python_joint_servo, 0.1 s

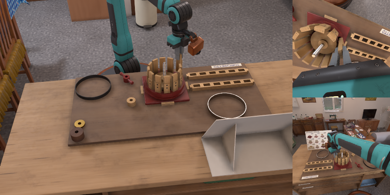R joints -37 -11 109 0 82 0, 446 293 174, 0 1 -100, -61 80 1, 11. Camera 1721 182 1049, -75 -3 -66, 0 100 -4
arm.servo_j([-0.649, -0.189, 1.903, 0.005, 1.423, -0.003])
arm.gripper.move(0.011)

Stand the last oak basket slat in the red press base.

arm.servo_j([-0.630, -0.190, 1.923, -0.004, 1.404, 0.014])
arm.gripper.move(0.000)
